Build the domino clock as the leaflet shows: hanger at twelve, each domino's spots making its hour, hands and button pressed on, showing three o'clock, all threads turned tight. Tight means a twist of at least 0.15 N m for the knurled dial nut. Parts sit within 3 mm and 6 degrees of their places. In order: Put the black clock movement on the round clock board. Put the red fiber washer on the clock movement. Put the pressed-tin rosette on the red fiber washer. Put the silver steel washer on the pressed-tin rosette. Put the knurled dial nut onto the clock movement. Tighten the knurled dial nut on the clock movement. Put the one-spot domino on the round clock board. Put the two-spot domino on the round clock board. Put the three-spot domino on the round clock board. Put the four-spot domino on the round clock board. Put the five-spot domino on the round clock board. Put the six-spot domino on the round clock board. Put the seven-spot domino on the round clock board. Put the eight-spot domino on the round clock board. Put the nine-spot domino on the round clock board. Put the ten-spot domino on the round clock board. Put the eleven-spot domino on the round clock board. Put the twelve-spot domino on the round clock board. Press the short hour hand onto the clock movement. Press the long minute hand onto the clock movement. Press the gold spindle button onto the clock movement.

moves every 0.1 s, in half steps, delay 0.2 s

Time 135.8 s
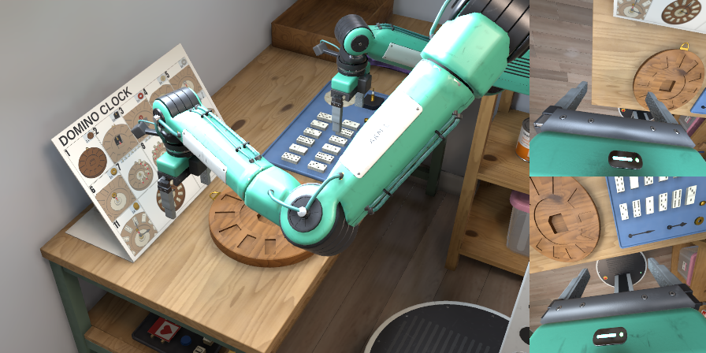C539 R542731582501600500551499586110e629709603 L455729508500600500551500586110e519679442

B501550507
B501543505
B501535504
B501525503
B500513502
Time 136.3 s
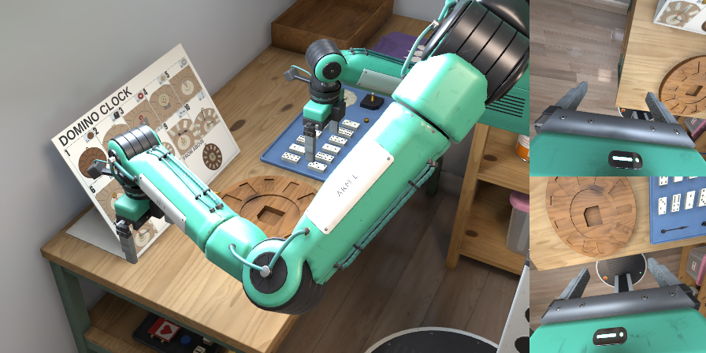C539 R526731556501600501549499587110e612709578 L441729480500600500549499587110e505679414

hold
hold
hold
hold
hold
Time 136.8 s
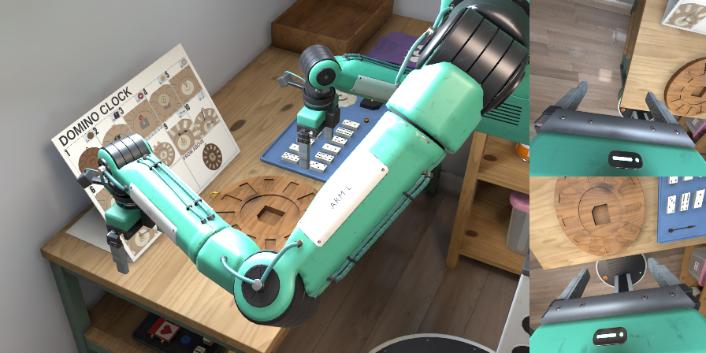C539 R524731552500600500549499587110e608709572 L439729476500600500549500587110e503679408

hold
hold
hold
hold
R503506501e496506500 L503504501e498506504
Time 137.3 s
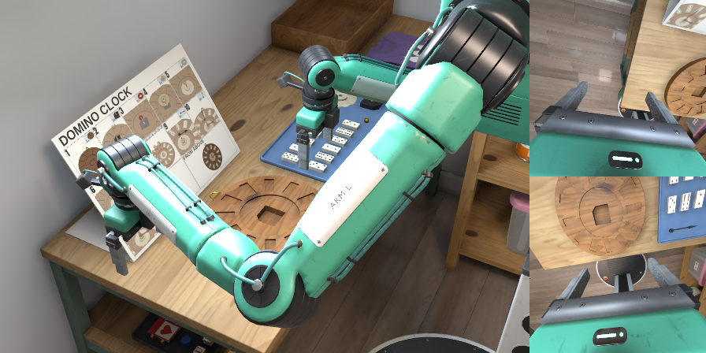C539 R524731551501600501549499587110e608709572 L438730475500600500549499587110e503679408

R502518499e496518500 L502518499e498520504
R502532499e496534500 L502532499e498534504
R503544501e497542499 L503544501e498544504
R503554501e502546499 L503552501e500548504
R503552501e502544499 L503552501e500548504
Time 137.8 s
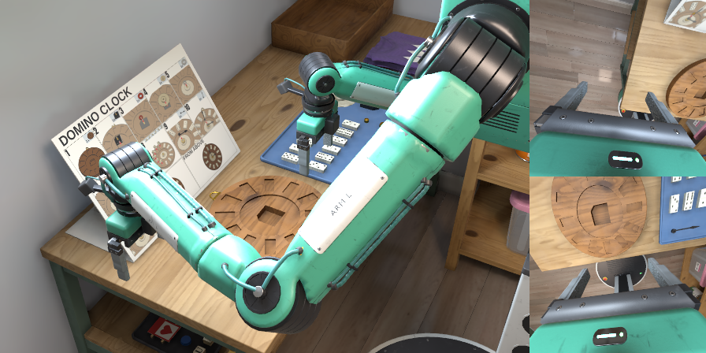C539 R524736551501600500549499587110e608713572 L438735475500600500549500587110e503682408

R503544501e498542501 L503544501e499544506
R503540501e496542500 L504540502e498542504
R501538502e496542500 L503536501e498542504
R501540502e497542499 L503538501e499544503
R503540501e497542499 L503540501e499542503
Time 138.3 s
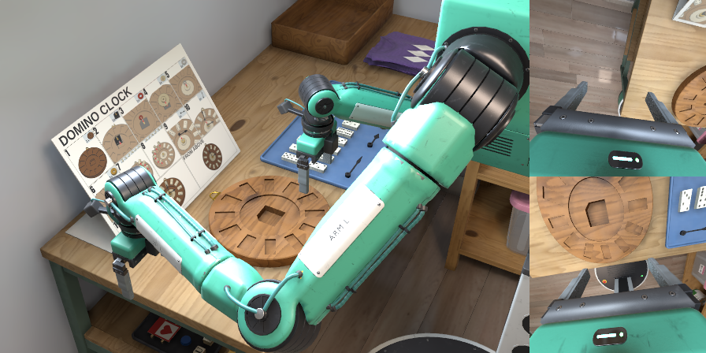C539 R524749551501600500549499587110e609725572 L438748475500600500549500587110e503694408

R503540501e497542499 L503538501e498542504
R503538501e496540500 L503536501e498542504
R503534501e496540500 L503532501e497540502
R503524501e493536500 L503524501e496536500
hold
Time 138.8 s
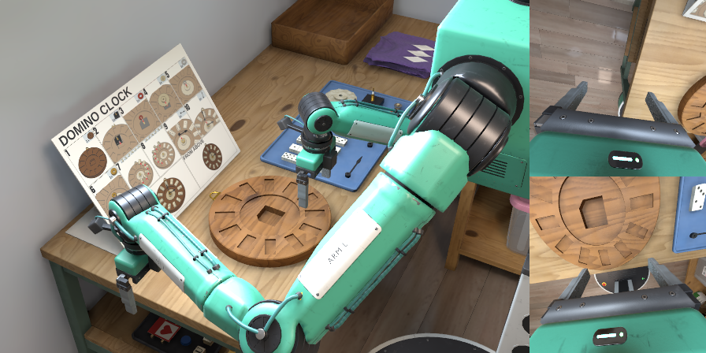C539 R524760551501600500549499587110e609736572 L438759475500600500549500587110e503706408

hold
L503496501
hold
hold
R503500505
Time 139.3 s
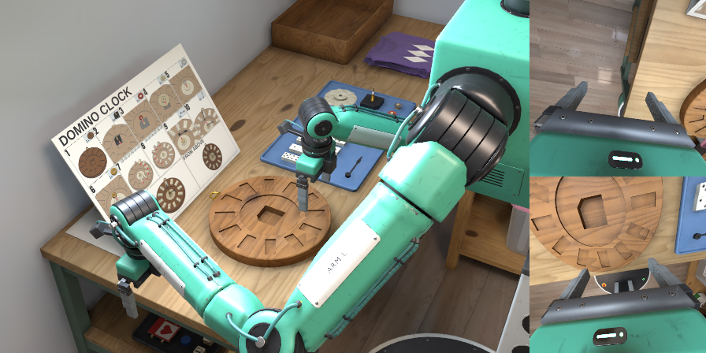C539 R524762551500600500549499587110e608741572 L439761475500600500549500587110e503710408

R507500512500500500495
R516500533500498500500
R524500558500498500493
R534498585500496500500
R543498606500494500492
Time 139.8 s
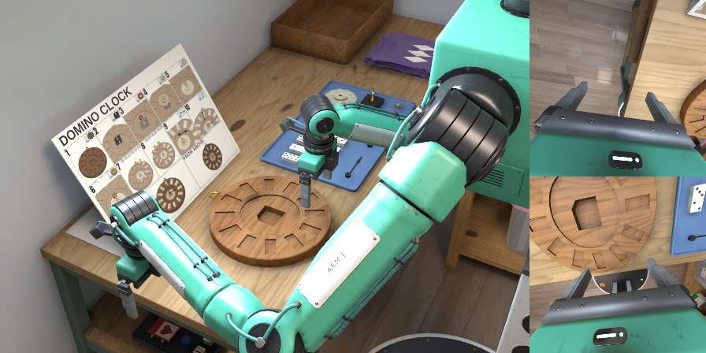C539 R525762556501600500548499588098e610741574 L438761475500600500549500587110e503710408

R548500618
R550500625500496500492
R549500627500494500500
R550498625500494500492
R551500626500494500500
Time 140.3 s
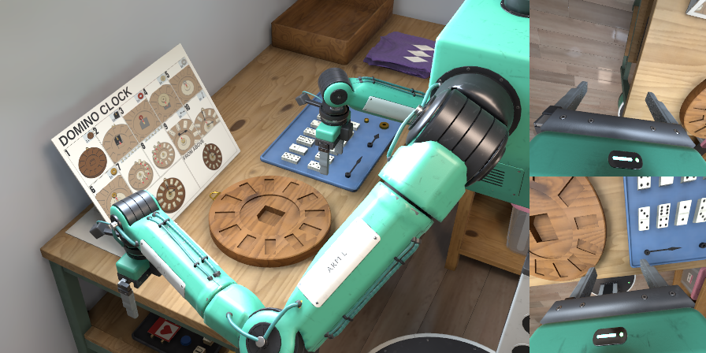C539 R537762585501600500544500590082e623738590 L439761475500600500549500587110e503710408

R551500626500494500492
R550500625501494502500
R550500625501496502491
R550498625502496499500
R551498626502494499492
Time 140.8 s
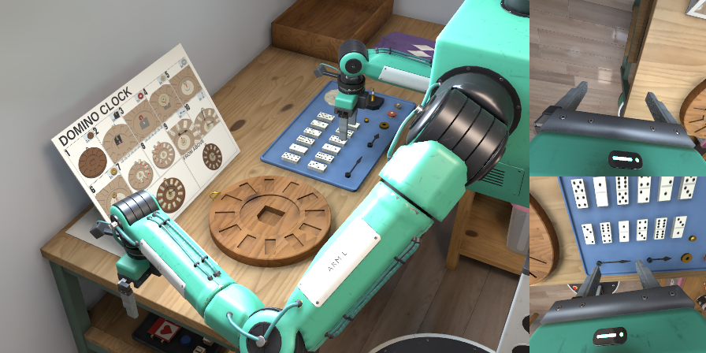C539 R550762618500600500539500592057e639729607 L439761475500600500549500587110e503710408

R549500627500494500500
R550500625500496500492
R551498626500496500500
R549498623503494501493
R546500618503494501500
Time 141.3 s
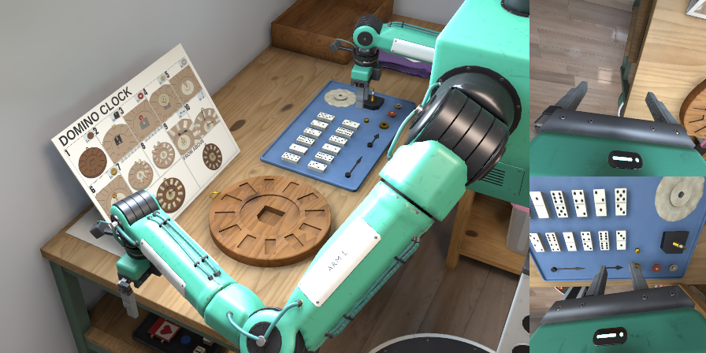C539 R563762652500600499535500594041e649718619 L439761475500600500549500587110e503710408

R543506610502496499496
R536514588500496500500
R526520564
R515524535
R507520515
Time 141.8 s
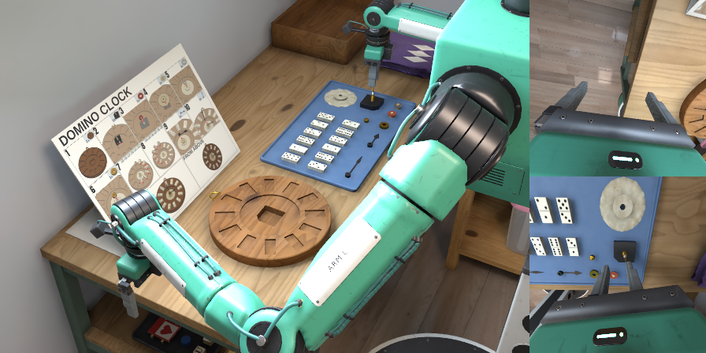C539 R574764680500600499531501595030e652709628 L439761475500600500549500587110e503710408

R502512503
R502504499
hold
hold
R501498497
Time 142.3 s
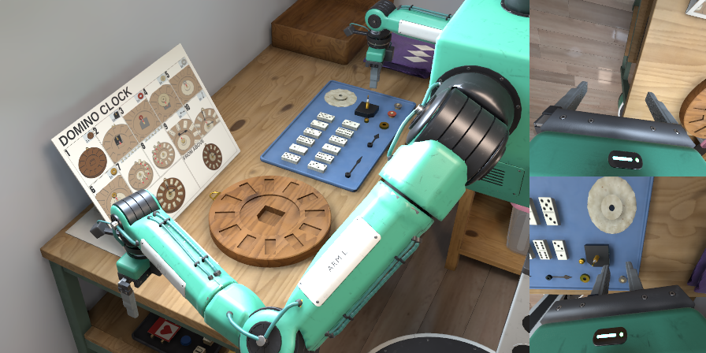C539 R575768683500600500531500595030e651709628 L439761475500600500549500587110e503710408

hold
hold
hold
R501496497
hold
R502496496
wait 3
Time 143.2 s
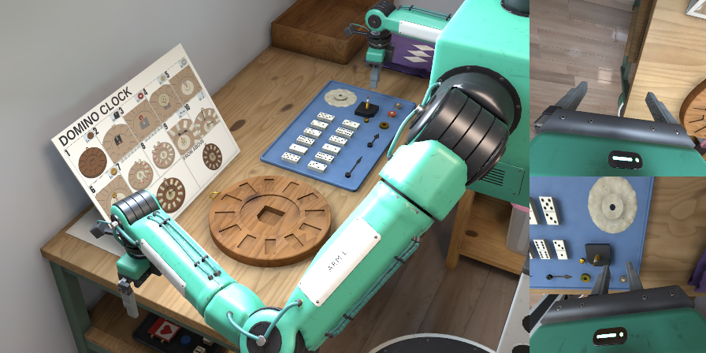C539 R575768683500600500531500595030e651709628 L439761475500600500549500587110e503710408

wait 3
R500498496
R495498489
R490498476
R482498464
R479500459
R480500461
R486498471
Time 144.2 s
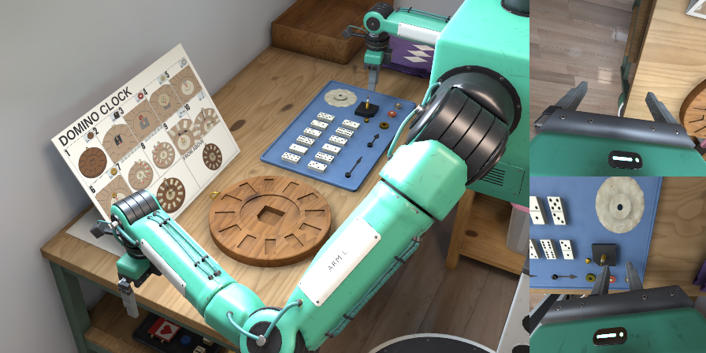C539 R573768678500600500531500595030e651710627 L439761475500600500549500587110e503710408

R494498483
R497498492
hold
hold
hold
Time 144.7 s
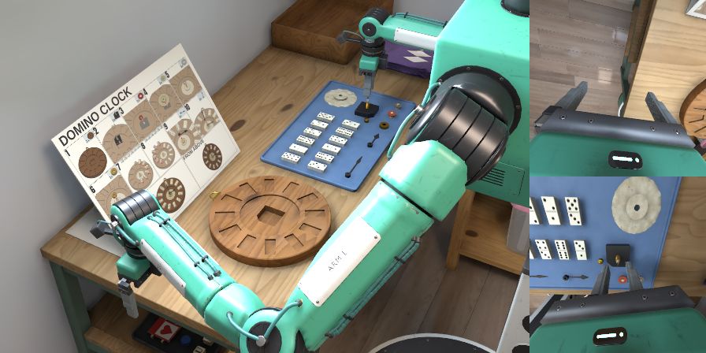C539 R569768672500600500531500595030e650712625 L439761475500600500549500587110e503710408

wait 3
R502504499
R504512500
R503526498
R503536498
R502542499
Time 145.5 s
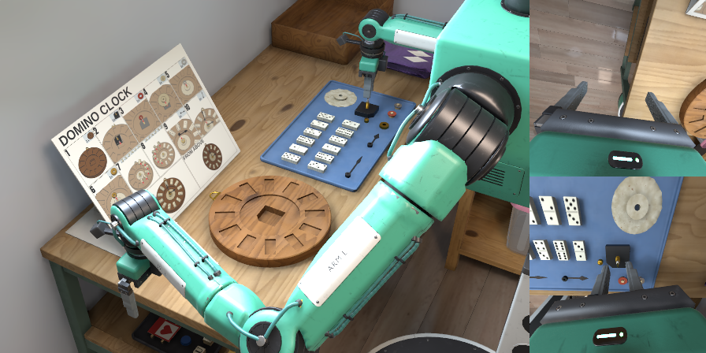C539 R569770672500600500531500595030e650712625 L439761475500600500549500587110e503710408

R502540499
R500530500
R502518499
R502508499
R502502499500500500470
